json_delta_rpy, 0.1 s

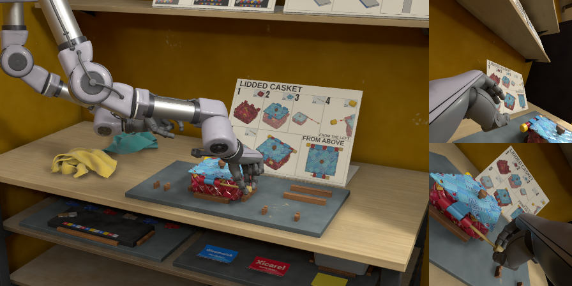R 517 -352 878, 23 -5 -97, 76 64 14, 11, tips 15 34 124, 22 60 125, 5 60 125, -12 43 56, -28 40 51. L 439 -1 946, 56 -73 -39, -81 -40 -43, 28, tips 15 -25 124, 22 -68 125, 5 -68 125, -11 -40 66, -27 -38 59. Base. Camera -119 -1644 1484, 37 87 -32, 92 -39 -1

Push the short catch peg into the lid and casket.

{"right": {"position": {"x": -1.6, "y": 2.2, "z": 0.0}, "grip": 0.00}}
